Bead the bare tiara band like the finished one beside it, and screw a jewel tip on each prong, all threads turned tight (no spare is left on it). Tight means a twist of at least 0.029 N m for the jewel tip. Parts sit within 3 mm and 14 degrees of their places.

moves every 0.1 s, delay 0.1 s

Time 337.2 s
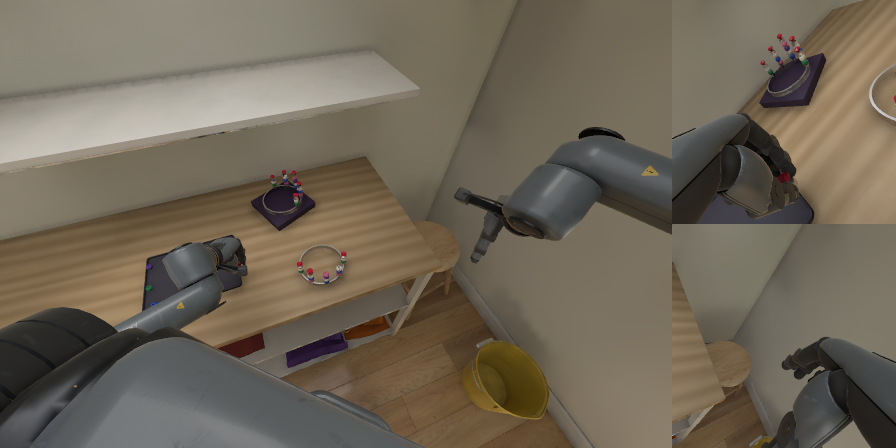C551 R574606330500600500561500579096t517487622i529606623m506607625r482607621e621546246 L433656341500600500512500401005t516464624i525441625m506443624r487458557e385587241

L563492505500477500500e548556533
L563491505500477500500e556550537
L564492504499476500500e564543539
L564492504499476500500e570534538
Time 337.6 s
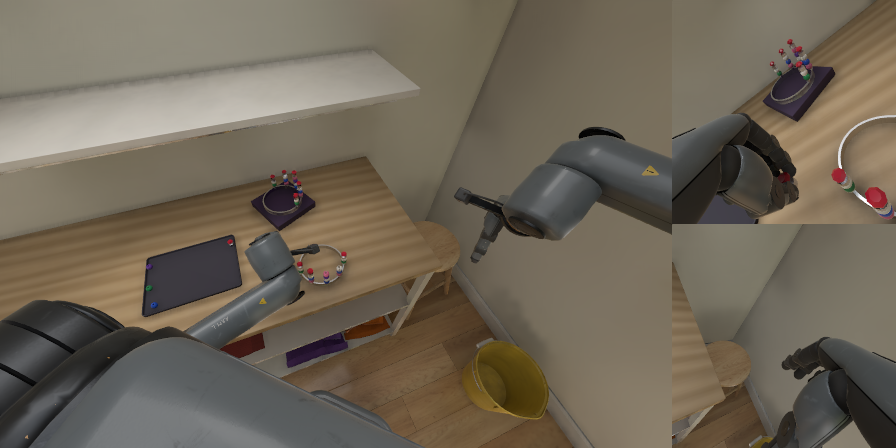C551 R574606330500600500561499579096t517487622i529606623m506607625r482607621e621546246 L462652343500600500547500412005t516464624i525441625m506443624r487458557e406612255

L564492505500477501500e574524536
L562493504500478501500e571513534
L554500503500480500500e560504528
L542509503500484499500e548500515
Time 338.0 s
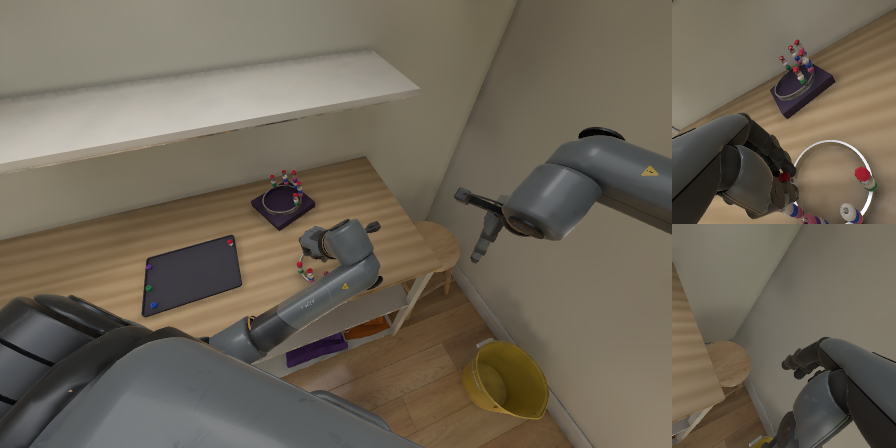C551 R574606330500600500561500579096t517487622i529606623m506607625r482607621e621546246 L489650345500600500575500434005t516464624i525441625m506443624r487458557e437623271

L523514502500491499500
L507514500
L500508500
hold
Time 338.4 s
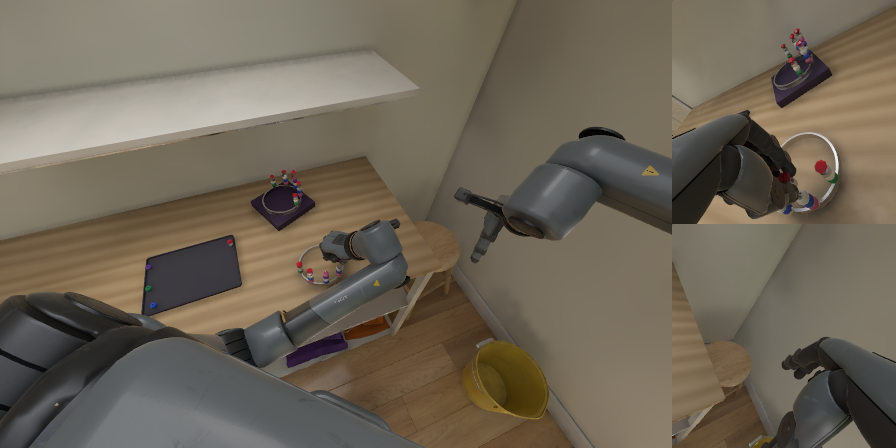C551 R574606330500600500561500579096t517487622i529606623m506607625r482607621e621546246 L498655346500600500582500443005t516464624i525441625m506443624r487458557e451623275

hold
hold
L501502498
L502503496
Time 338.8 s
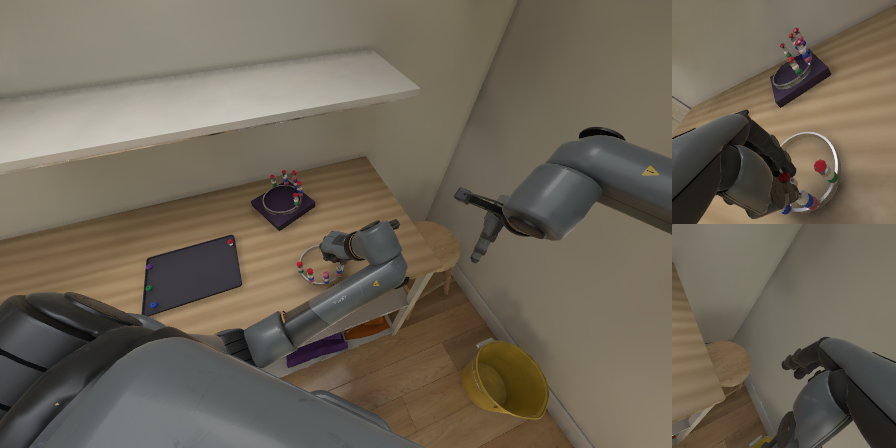C551 R574606330500600500561500579096t517487622i529606623m506607625r482607621e621546246 L498655346500600500582500443005t516464624i525441625m506443624r487458557e451623275

L502504496
L502504496
L502504497
L501504499
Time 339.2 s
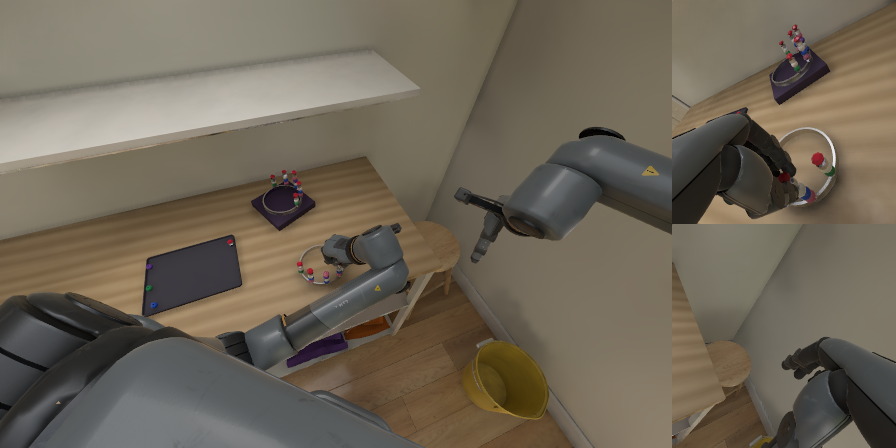C551 R574606330500600500561500579096t517487622i529606623m506607625r482607621e621546246 L499657344500600500582500443005t516464624i525441625m506443624r487458557e451623274

L500504500
L500504500
L500504500
L500504500
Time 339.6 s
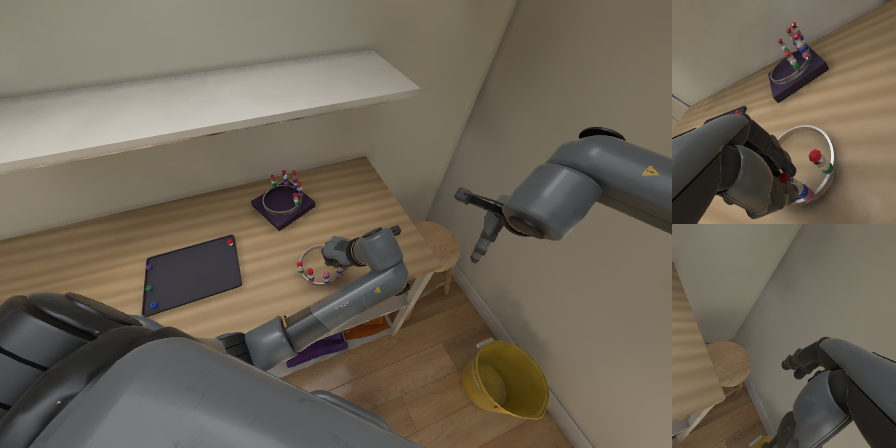C551 R574606330500600500561500579096t517487622i529606623m506607625r482607621e621546246 L499659344500600500582500443005t516464624i525441625m506443624r487458557e451623273

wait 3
L500501500
hold
hold
L500501499500514500500m500505498r500499499
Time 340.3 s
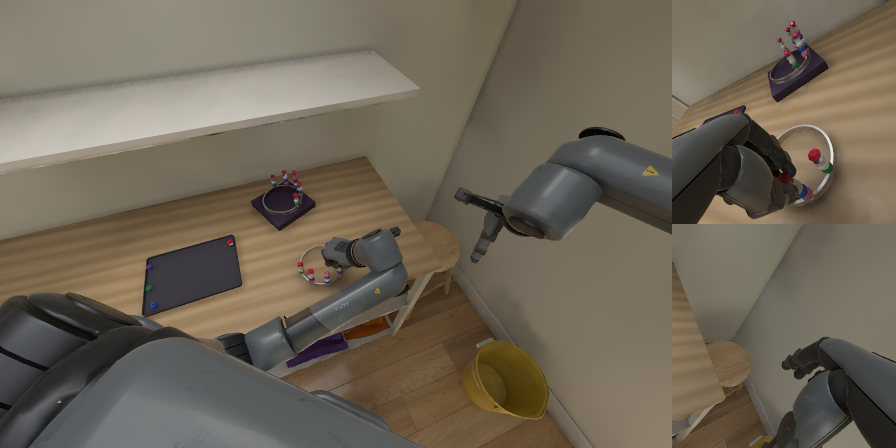C551 R574606330500600500561500579096t517487622i529606623m506607625r482607621e621546246 L499660344500600500582500443005t516464624i525442624m506443624r487458557e451623273

L500502499499530500500
L498502499499541500500t501489496i500506498m500504498e452496502
L498502499500548500500
L498502500500551500500m500504499
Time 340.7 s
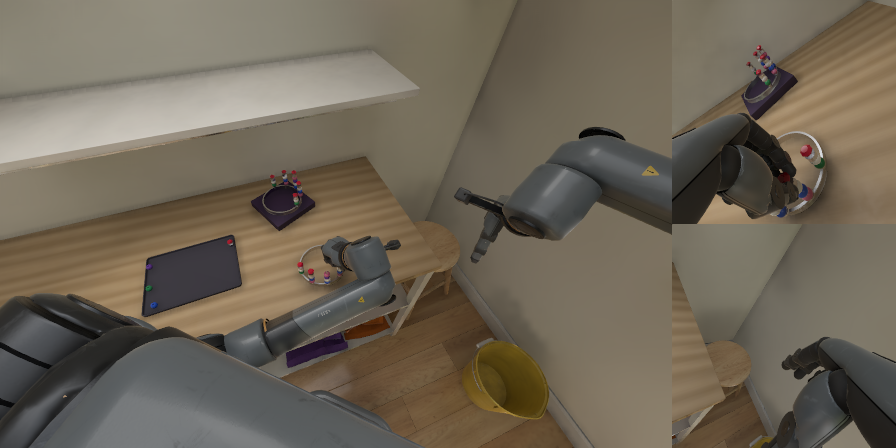C551 R574606330500600500561500579096t517487622i529606623m506607625r482607621e621546246 L499660344500600500554500416005t516464624i525442624m506442624r486457556e438623273

L498502500499552500500t501489497e441477511
L498502500499552500500
L498502500500552500500
L498503501500552500500e457458530
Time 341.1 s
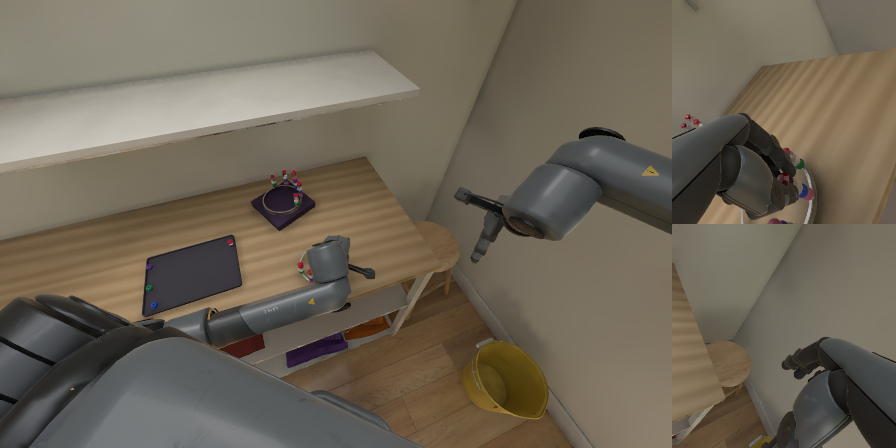C551 R574606330500600500561500579096t517487622i529606623m506607625r482607621e621547246 L499659345499600500479499402006t516464624i525442624m506443625r486457556e414614278

L498503501499552500500
L498503501499550500500
L498504501499548500500
L497504502499545500500
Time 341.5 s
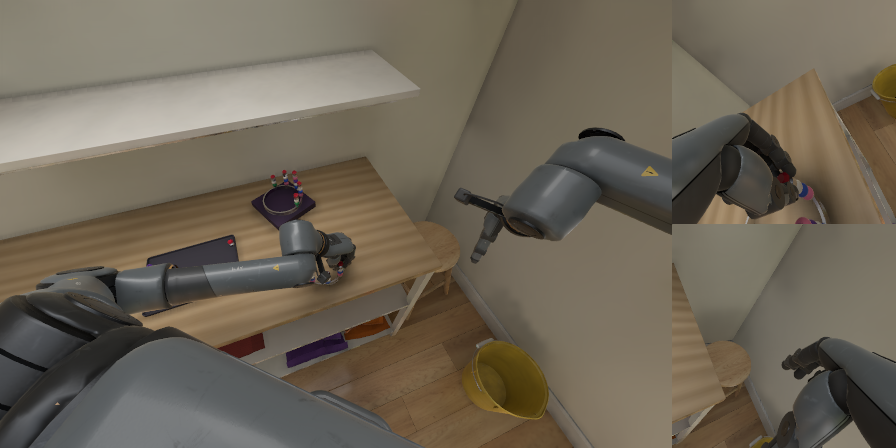C551 R575606330500600500561499579096t517487622i529606623m506607625r482607621e621547246 L499659345499600500416499446006t516464624i525442624m506443625r486457556e400594294

L497504503499542500500e510461539
L497504503499541501500e517478530
L498503503499543501500e523494524
L499503502499545500500
